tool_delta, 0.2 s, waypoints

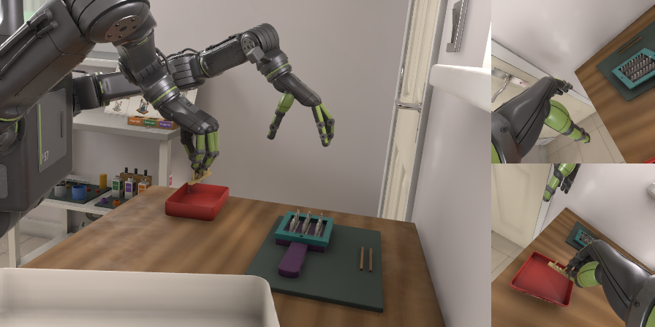R -72 235 926, 9 99 8, 97 -7 -22, 0, tips 15 41 124, 22 54 126, 4 48 124, -12 52 122, -28 49 109. L 128 185 1020, 1 100 0, -96 1 28, 96, tips 15 13 123, 21 -106 124, 4 -107 125, -13 -107 122, -28 -104 103. Base. Camera 1137, 2 24 97, 100 -7 0

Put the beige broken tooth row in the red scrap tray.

R520483501502501500500t501512496i499490496m500499499r500498499l500500500 L500500500500500500500t500499500i500499500m500500500r500500500l500499500 B500500500
